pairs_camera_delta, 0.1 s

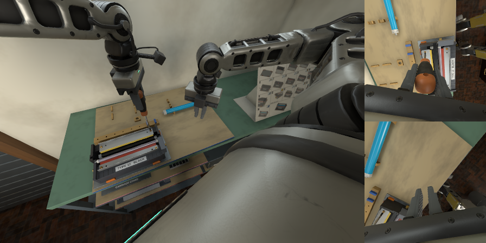R 67 -28 472, -1 62 78, 93 30 -23, 13. L -138 -64 402, 1 63 78, 2 78 -63, 33. Base. Head -38 51. Camera 499, 0 -63 -78

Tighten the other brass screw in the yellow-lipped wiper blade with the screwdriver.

R: position x=+0 y=+0 z=+0 | L: position x=+0 y=+4 z=+5 rotation rx=+0.0 ry=+7.2 rz=+9.0 grip=-32 | base forward=+0 left=+0 turn_left=+0.0
